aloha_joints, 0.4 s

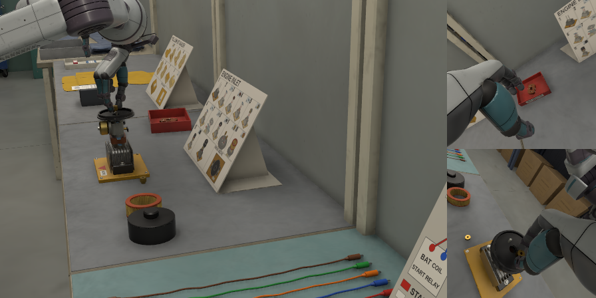R joints 142 24 -110 101 -51 107 39, 592 -62 202, 1 -2 -100, -83 -56 0, 4, tips 21 42 153, 24 75 155, 9 56 79. L joints 95 71 -36 127 73 -93 44, 614 337 305, 0 0 -100, -100 5 0, 80, tips 21 -8 153, 34 -108 155, 9 -108 154. Torso joints 383. Base. Camera 382 -1827 628, 28 91 -31, 95 -31 -3
[1.653, 1.246, -0.621, 2.221, 1.281, -1.626, 0.768, 0.67, 0.021, -0.008, 0.153, 0.034, -0.108, 0.155, 0.009, -0.108, 0.154, 2.486, 0.419, -1.915, 1.767, -0.885, 1.860, 0.675, 0.03, 0.021, 0.042, 0.153, 0.024, 0.075, 0.155, 0.009, 0.056, 0.079, 0.383, 0.000, 0.000, 0.000]

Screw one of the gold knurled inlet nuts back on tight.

[1.653, 1.244, -0.622, 2.220, 1.281, -1.627, 0.769, 0.67, 0.021, -0.008, 0.153, 0.034, -0.108, 0.154, 0.009, -0.108, 0.154, 2.512, 0.584, -1.983, 1.753, -0.622, 1.461, 1.357, 0.00, 0.026, 0.054, 0.149, 0.026, 0.062, 0.151, 0.009, 0.056, 0.079, 0.383, 0.000, 0.000, 0.000]
